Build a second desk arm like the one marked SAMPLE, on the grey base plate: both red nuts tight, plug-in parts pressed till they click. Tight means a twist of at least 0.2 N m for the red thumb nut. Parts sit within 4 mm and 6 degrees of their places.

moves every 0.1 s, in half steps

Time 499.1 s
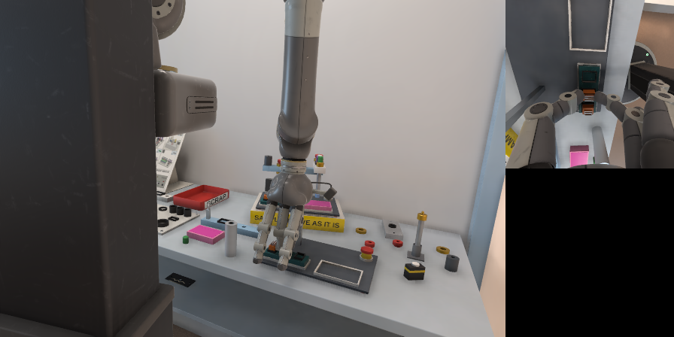C513 R521590424498600493454493411016t500478674i530608671m500517676r470597676e515422428

hold
hold
hold
hold
R500504500
R500510500
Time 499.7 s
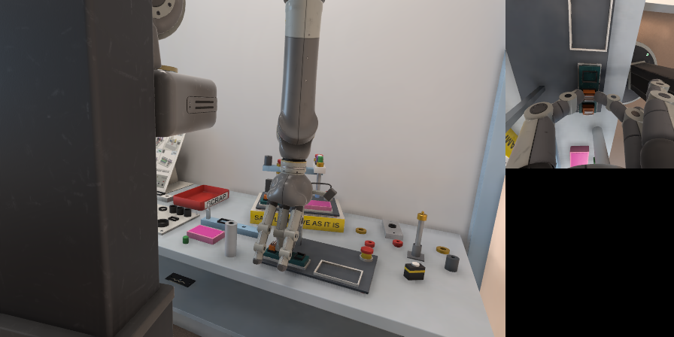C513 R521590424498600494454493411016t500478674i530608671m500517676r470597676e515423428

hold
R500506500
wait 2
Rt500511496m500483493
R500504500t500503499m500496499
Rt500499500m500501500
R500502500t500497500m500502500
R500494500t500496500m500503500
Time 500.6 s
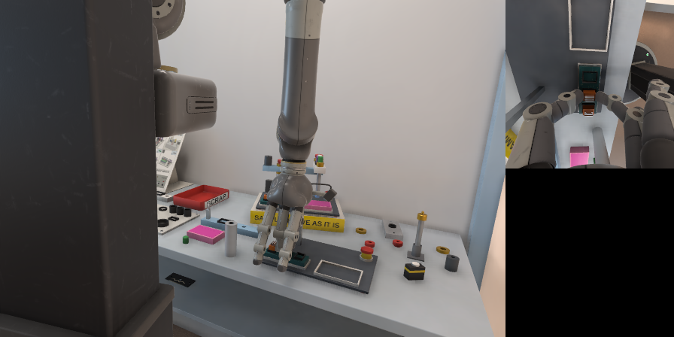C513 R521590424498600494454493411020t500476674i530608671m500520676r470597676e515423428

R498482500
R493466505500492500500
R484456513500480500500t500498501i500507495m500503501r500511494
R470462526500456500500t500497501m500504501r500516490
R456472538498436500500i500513490m500505501r500516490
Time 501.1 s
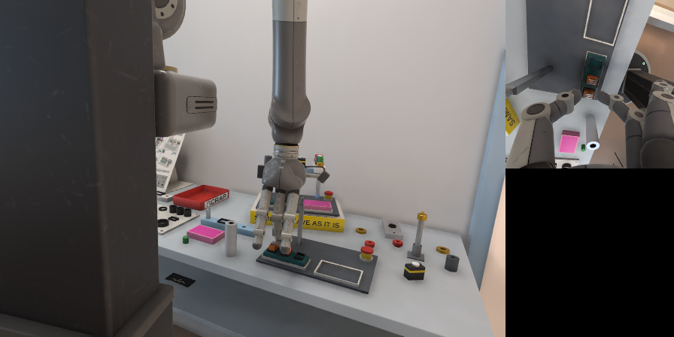C513 R517582427499600494471494404027t500473675i530612668m500523677r470605671e506415430

R446480552498428498500m500504501r500515489
R435484560500428500500t500498501i500509492r500513490
R426486564500428500500r500510492
R423486568500428500500i500504496
R417488573500428500500
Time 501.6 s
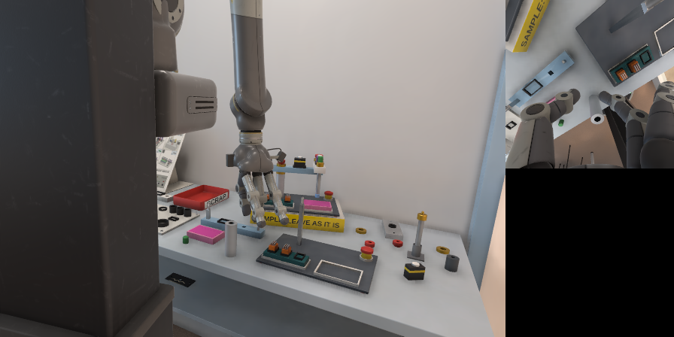C513 R497576446505600495547493412033t500470676i530620661m500527678r470624658e483410441

R416490576500428500500r500501499
R414490578500428500500
R413490580500428500500e415496513
R409492581502428500500
R409492581502430500500
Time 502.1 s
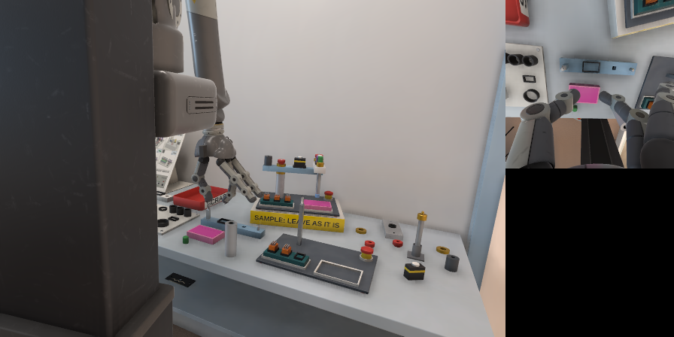C513 R474574466508600499590493458033t500470676i530620661m500527678r470624657e457409447

R411492583500430500500
R411492581500430500500
R411494581500430500500
R411496581500430500500
R409496583500430500500
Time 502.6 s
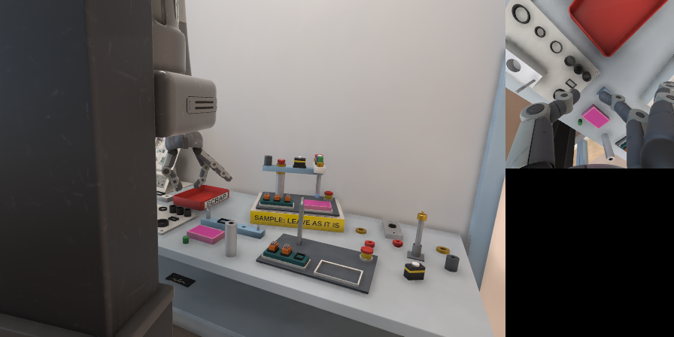C513 R446572491507600504594492533033t500470676i530620661m500527678r470624657e441412448

R409494583500430500500
R411496581500430500500
R411498581502430502500
R411498583502430502500
R413498582500428500500
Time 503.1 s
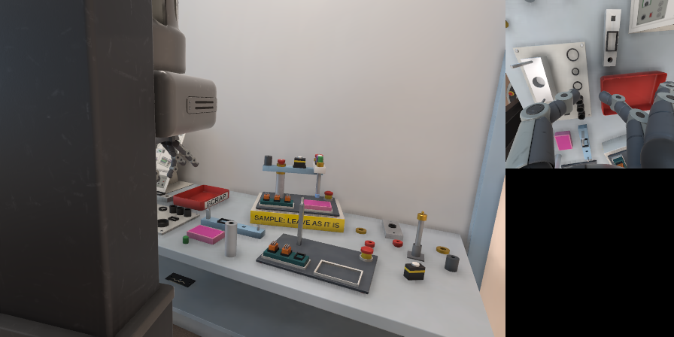C513 R421571514503600508551492586033t500470676i530620661m500527678r470624657e437420454

R414500578500428500500
R416504578500428500500
R418506575502428500500
R421508573502428502500
R426512566500428502500
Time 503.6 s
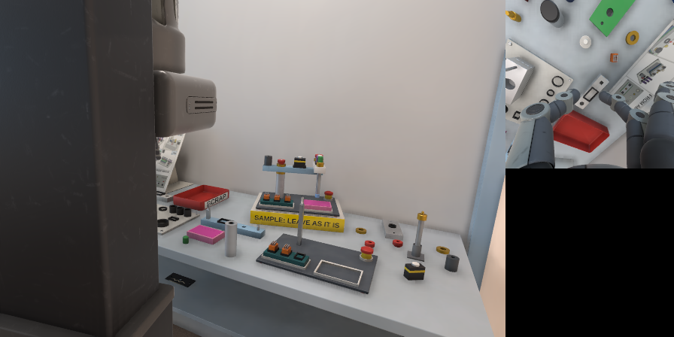C513 R397573535498600507482493598033t500470676i530620661m500527678r470624657e435438463

R434518562500428500500
R439526555502428500500
R448534548502430502500
R465540535502446502500
R479542522502466500500
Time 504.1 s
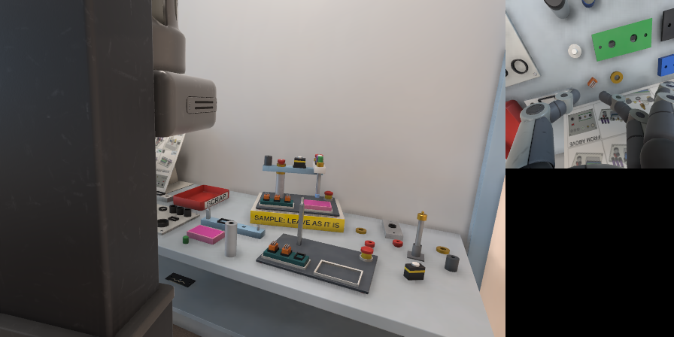C513 R384580547495600504432493573033t500470676i530620661m500527678r470624657e429465467

R488532510502484500500
R496520503502496502500
R500508500
hold
R500500500
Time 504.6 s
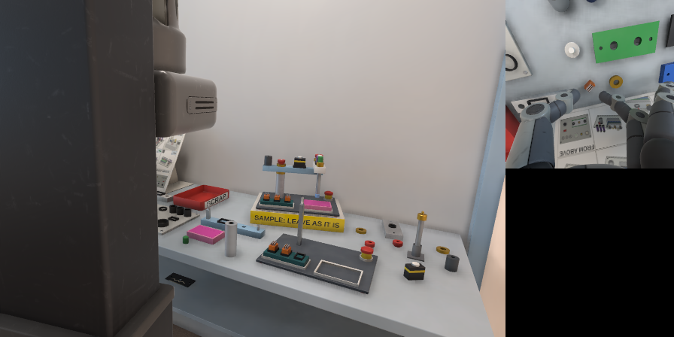C513 R383585549494600505426492567033t500470676i530620661m500527678r470624657e427472467

hold
hold
hold
R500500500504482501500
R500498500508462501500
R500498500512446500500
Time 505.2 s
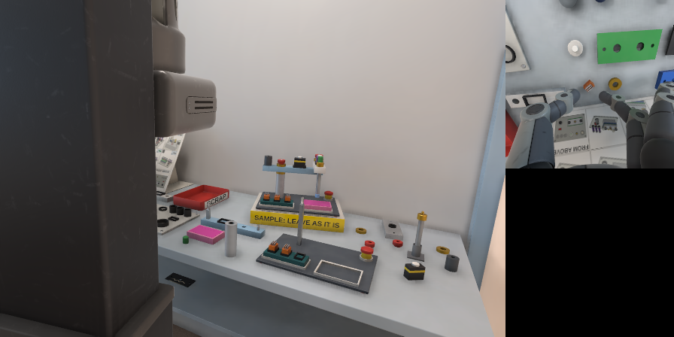C513 R383585549493600507418490556033t500470676i530620661m500527678r470624657e429469468

R498500500516434501500e536478508
R498500500518430499500
R500500502518432497500
R500498500515444495500
R498500500511458496500
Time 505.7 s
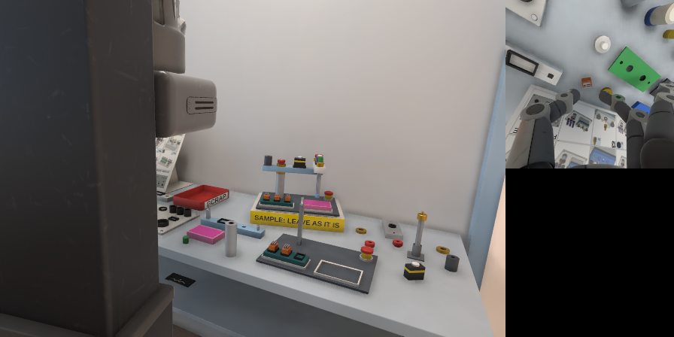C513 R382585549488598516401488499033t500470676i530620661m500527678r470624657e437464469

R500502500508474497500
R500502500504488499500
R500500500500496500500
hold
R500500500500500500500
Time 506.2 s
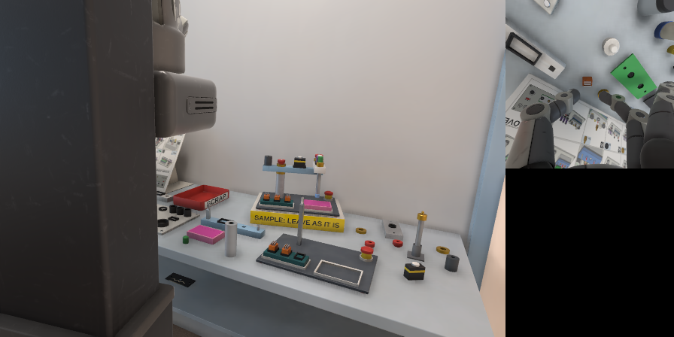C513 R382586549487597518402490481033t500470676i530620661m500527678r470624657e438463469

hold
hold
R500518498
R502536498500498500500
R502544498
R500538502t500503500m500498501
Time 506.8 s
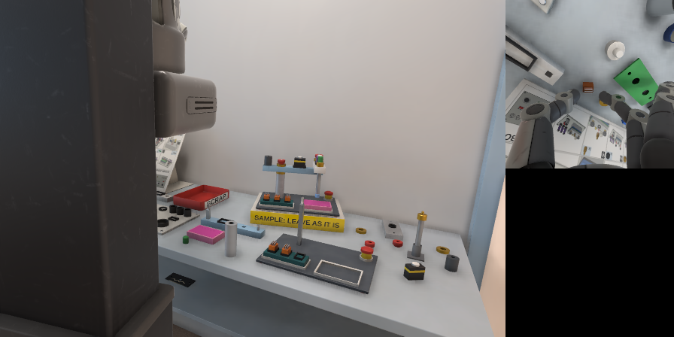C513 R382592549487597518402491480033t500470676i530620661m500527678r470624657e437469469

R500530500t500504499i500504496m500496499r500499501
R500518500t500503500i500505496m500498500r500501500
R500510500t500504499i500504497m500494498r500499501
Rt500507498i500500499m500490497r500494505
Rt500512496i500495504m500483494r500492507
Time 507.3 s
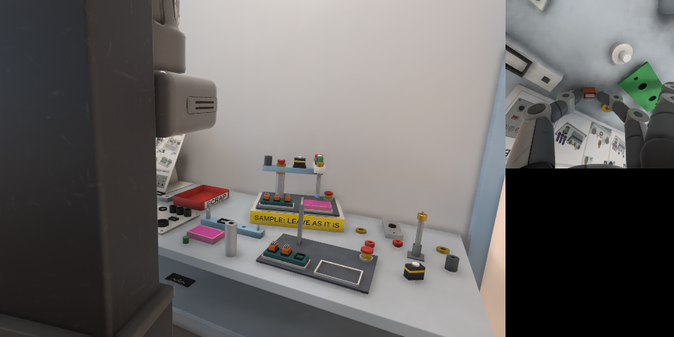C513 R383596549487597519402491480023t500474675i530622660m500521676r470621660e436472469

Rt500518494i500492506m500476490r500493506
Rt500518493i500492506m500476489r500495504
Rt500518494i500492506r500494504
R498500498i500492505m500476490r500495504
R498490498i500492505r500496503
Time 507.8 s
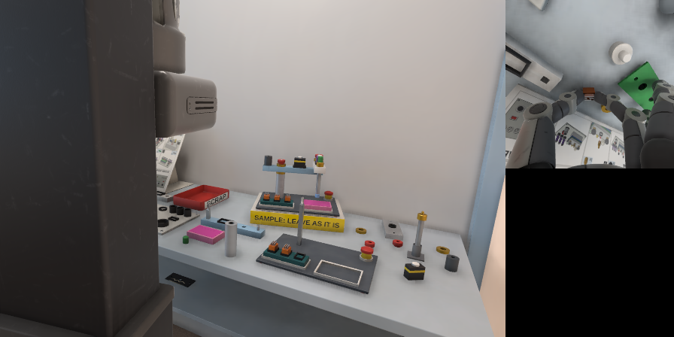C513 R382596549487597519402491480015t500478674i530612667m500517675r470611668e436472469

R500470498i500492505m500476489r500495503
R502442500t500511496i500492505m500481492r500497502
R502446500t500506498i500492505m500487495
R500474500t500508497i500494503m500485494r500498501
Rt500510497i500497501m500482493r500498501
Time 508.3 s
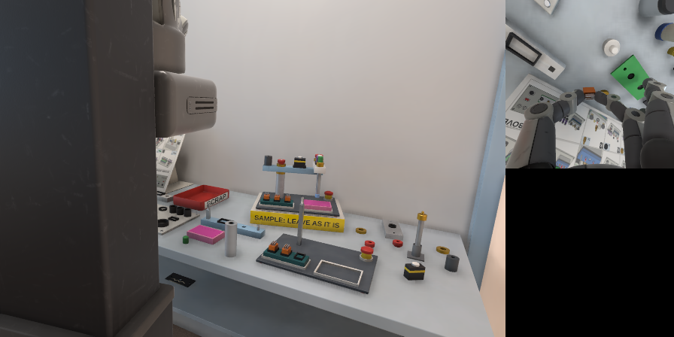C513 R382586549487597519402491480016t500479674i530599675m500518676r470606671e438463469

hold
Rt500512496i500498500m500481492r500498501
R503486495500506500500i500497501r500497501
R510464490500516500500
R519450482500532500500t500513495m500479491r500497501
